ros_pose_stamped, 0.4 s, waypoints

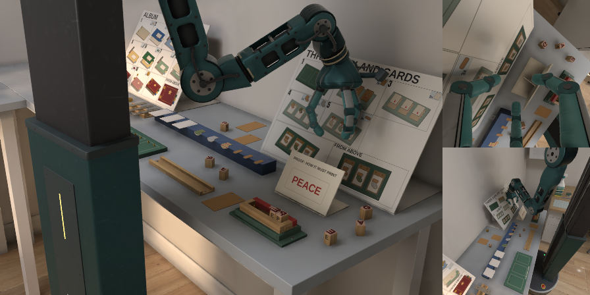R 371 -252 991, -14 -19 -97, -99 10 12, 63, tips 0 -40 152, 35 20 152, -34 20 152. Base. Camera -588 -870 1406, 64 66 -38, 72 -69 0
pose: {position: {x: 0.3710, y: -0.2520, z: 0.9906}, orientation: {x: 0.670, y: -0.733, z: 0.024, w: 0.116}}
gripper: {position: 0.0632}
thumb: {thumb_x: 0.0000, thumb_y: -0.0398, thumb_z: 0.1522}
index: {index_x: 0.0351, index_y: 0.0203, index_z: 0.1523}
middle: {middle_x: -0.0341, middle_y: 0.0197, middle_z: 0.1520}
base: {forward: 0.0000, left: 0.0000, turn_left: 0.000}

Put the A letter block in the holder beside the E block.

pose: {position: {x: 0.3411, y: -0.3382, z: 0.9893}, orientation: {x: 0.829, y: -0.470, z: 0.026, w: 0.301}}
thumb: {thumb_x: 0.0000, thumb_y: -0.0400, thumb_z: 0.1523}
index: {index_x: 0.0353, index_y: 0.0203, index_z: 0.1523}
middle: {middle_x: -0.0335, middle_y: 0.0195, middle_z: 0.1522}
base: {forward: 0.0004, left: 0.0000, turn_left: 0.000}
